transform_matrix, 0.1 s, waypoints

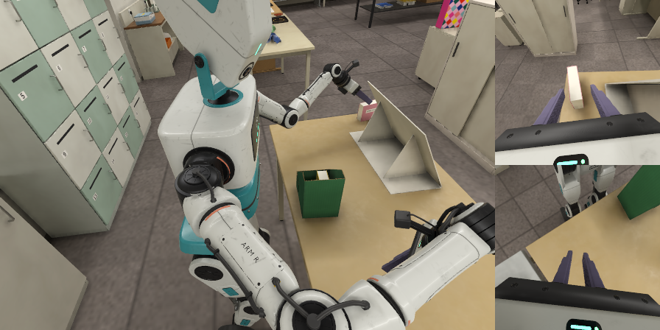R 445 -286 169, -25 17 -95, 53 85 1, 26. L 619 637 130, 70 24 -67, 32 -95 0, 65. Base. Camera 217 -593 776, -14 75 -65, 99 9 -11
right matrix: -0.806 0.534 -0.255 0.445 0.505 0.846 0.174 -0.286 0.308 0.012 -0.951 0.169; gripper: 0.026
left matrix: 0.637 0.317 0.703 0.619 0.212 -0.948 0.235 0.637 0.741 0.000 -0.671 0.130; gripper: 0.065
base: 0.000 0.000 0.000

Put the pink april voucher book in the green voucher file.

right matrix: -0.805 0.534 -0.259 0.445 0.503 0.846 0.178 -0.286 0.314 0.013 -0.949 0.169
left matrix: 0.638 0.314 0.703 0.615 0.211 -0.949 0.233 0.643 0.740 0.000 -0.672 0.109
base: 0.000 0.000 -0.001
